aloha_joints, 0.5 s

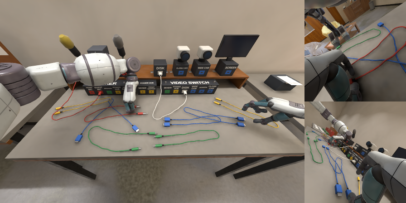R joints 116 101 -100 106 161 -45 -92, 566 -502 65, 30 40 -87, 52 69 50, 40, tips 22 17 145, 22 100 147, 9 54 93. L joints 119 34 -96 88 117 -101 -122, 673 132 -2, 1 0 -100, 100 5 1, 11, tips 24 -36 133, 26 -81 134, 9 -54 93. Torso joints 328. Base. Head 0 45. Camera 247 0 480, 71 0 -71, 0 -100 0
[2.078, 0.594, -1.681, 1.536, 2.040, -1.761, -2.135, 0.10, 0.024, -0.036, 0.133, 0.026, -0.081, 0.134, 0.009, -0.054, 0.093, 2.027, 1.760, -1.747, 1.850, 2.809, -0.783, -1.599, 0.33, 0.022, 0.017, 0.145, 0.022, 0.100, 0.147, 0.009, 0.054, 0.093, 0.328, 0.000, 0.000, 0.000, 0.000, 0.785]

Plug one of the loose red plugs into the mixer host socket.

[2.075, 0.593, -1.681, 1.532, 2.037, -1.759, -2.139, 0.04, 0.024, -0.041, 0.133, 0.026, -0.076, 0.135, 0.009, -0.055, 0.093, 2.027, 1.759, -1.746, 1.849, 2.809, -0.783, -1.598, 0.33, 0.022, 0.017, 0.145, 0.022, 0.099, 0.146, 0.009, 0.054, 0.093, 0.328, 0.000, 0.000, 0.000, 0.001, 0.785]
